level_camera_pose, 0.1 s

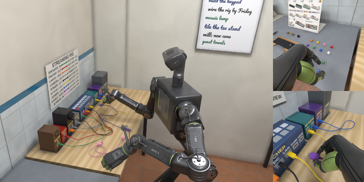R -252 951 1774, -57 82 4, 8 1 100, 4, tips 16 37 124, 15 68 125, 7 45 62, -11 43 56, -22 42 51. L -115 845 949, -28 87 40, 83 1 56, 10, tips 15 -29 124, 15 -65 126, 6 -43 74, -10 -40 66, -21 -39 59. Base. Camera 1826, 2 42 91, 100 -4 0
R437738694443582504508501600004t500500500i500500500m500500500r500500500l500500500 L471711487472587540583501556010t500500500i500500500m500500500r500500500l500500500 B500500500

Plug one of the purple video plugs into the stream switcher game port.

R432741699444582511520500598000t501511496i502488497l501500500 Lt499499500m500501499r500500499
